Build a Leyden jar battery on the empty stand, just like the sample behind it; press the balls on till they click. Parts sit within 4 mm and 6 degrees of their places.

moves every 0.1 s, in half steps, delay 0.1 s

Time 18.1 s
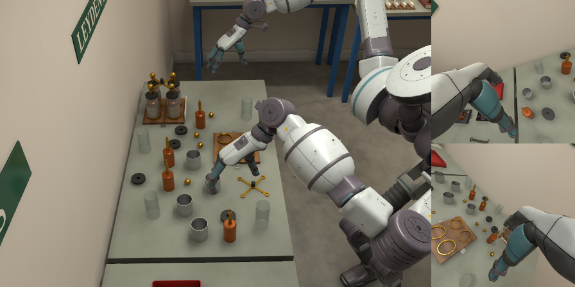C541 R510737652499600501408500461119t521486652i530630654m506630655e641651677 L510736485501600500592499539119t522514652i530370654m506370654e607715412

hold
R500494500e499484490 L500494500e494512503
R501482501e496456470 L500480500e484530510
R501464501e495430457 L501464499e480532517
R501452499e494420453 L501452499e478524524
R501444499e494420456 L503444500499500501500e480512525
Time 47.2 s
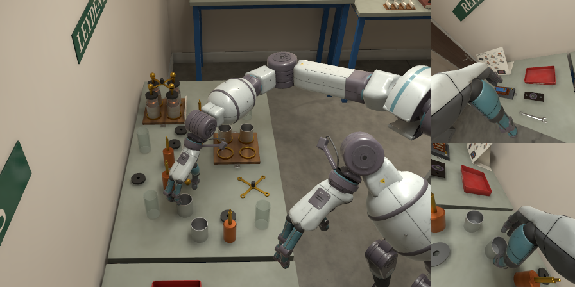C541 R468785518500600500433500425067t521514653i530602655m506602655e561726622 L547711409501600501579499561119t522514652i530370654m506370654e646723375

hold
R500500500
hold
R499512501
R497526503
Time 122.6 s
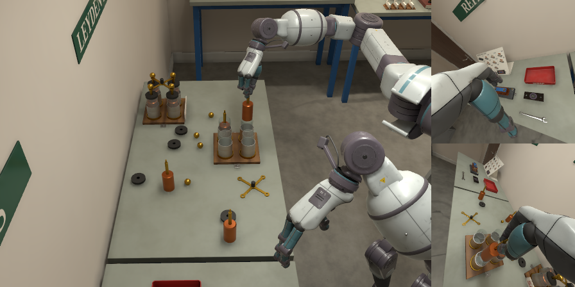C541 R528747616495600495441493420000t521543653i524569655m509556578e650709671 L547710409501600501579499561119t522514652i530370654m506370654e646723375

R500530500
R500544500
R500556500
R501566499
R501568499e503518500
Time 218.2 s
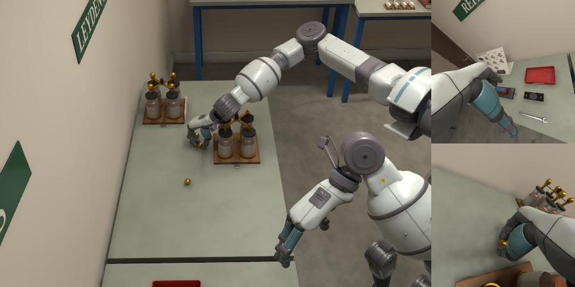C541 R479804607499600500415499552020t521538653i530579655m506578654e593711653 L547710409501600501579499561119t522514652i530370654m506370654e646723375

Rt501510497i500493498m500497498
R500498500t501513496i500492497m500496498
R500492500t501510498i500494498m500497499
R500476500t500507499i500495499e508506506
R501456499
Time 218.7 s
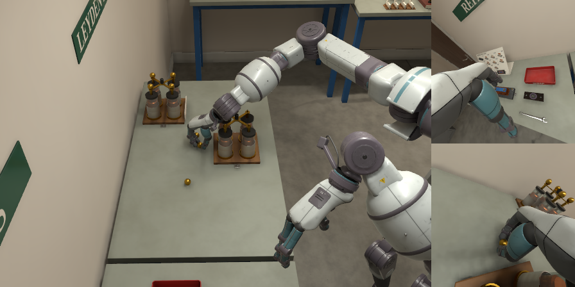C541 R479804607499600500415499552017t522539652i530576654m506577654e594711653 L547711409501600501579499561119t522514652i530370654m506370654e646723375

R506428500500496500500t500508498
R511408503500492500500t501509497i500494498m500496499
R518396507500484500500t501511497i500493498
R525396509499478499500t501512497i500492498m500495499e553492527
R534406512499472499500t501513497e560496528
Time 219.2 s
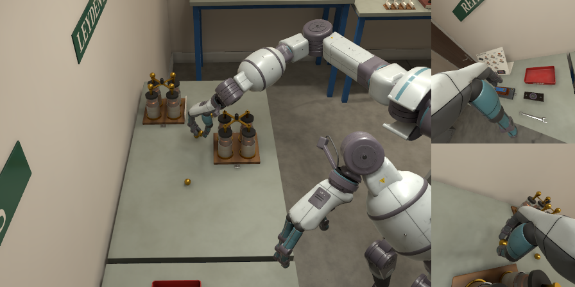C541 R481785607499600500412499547017t522539653i530576654m505576654e601709657 L547711409501600501579499561119t522514652i530370654m506370654e646723375

R538416513500468500500e562500527
R541430514500464500500i499491497m501495498
R541442514499464499500
R544456514499464499500
R544462514499464499500
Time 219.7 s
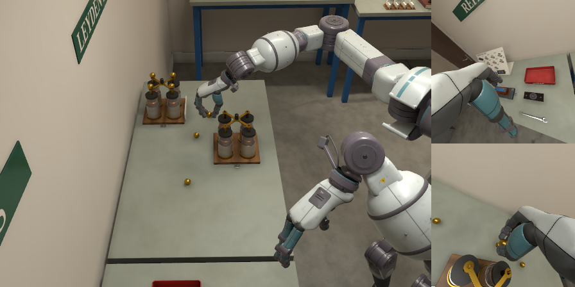C541 R491765610499600500402499521016t522539653i530576654m506576654e617708664 L547710409501600501579499561119t522514652i530370654m506370654e646723375

R544470514499462499500
R541476514499462499500e552504514
R541486514499464499500e546510511
R539492512499468499500
R528502509499476499500
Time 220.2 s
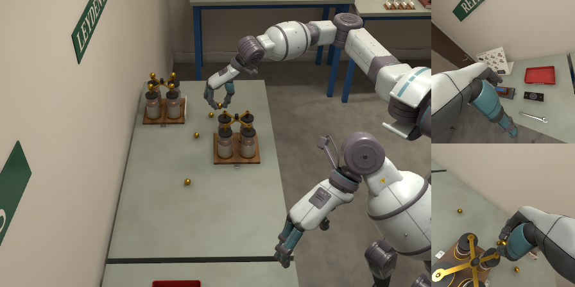C541 R502758614499600500401499488016t522539653i530576654m506576654e630708668 L547710409501600501579499561119t522514652i530370654m506370654e646723375

R514510506499486499500
R506514503
R501512501
hold
R500502500
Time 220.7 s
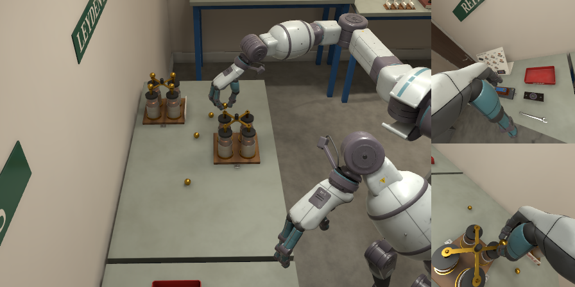C541 R506759615500600500403500477016t522539653i530576654m506576654e635709669 L547710409501600501579499561119t522514652i530370654m506370654e646723375

R500500500
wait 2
R500506500
R500510500
R500512500
R500512500
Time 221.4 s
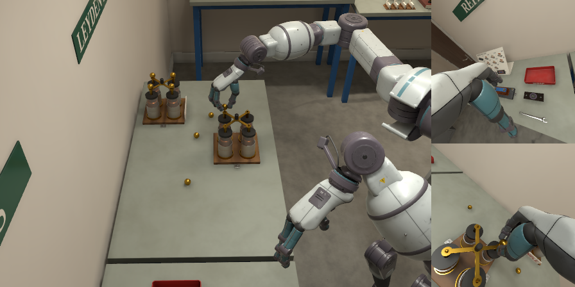C541 R506761615500600500403500477016t522539653i530576654m506576654e635709669 L547710409501600501579499561119t522514652i530370654m506370654e646723375

R500512500
R500510500
R500508500
hold
R500502500
